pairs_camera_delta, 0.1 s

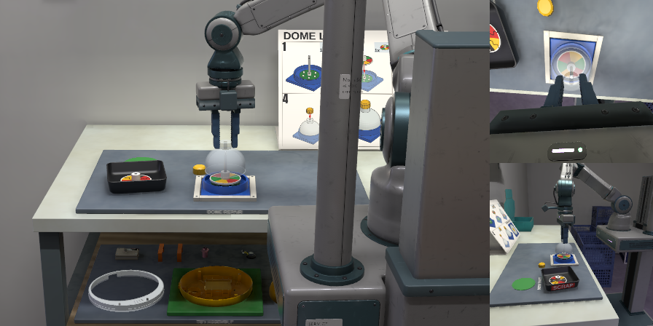R -39 -43 1643, -1 94 34, 98 -6 18, 25. Base. Camera 627, 1 -94 -33

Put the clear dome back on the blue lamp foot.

position x=+0 y=+5 z=+2 grip=-25 | base forward=+0 left=+0 turn_left=+0.0
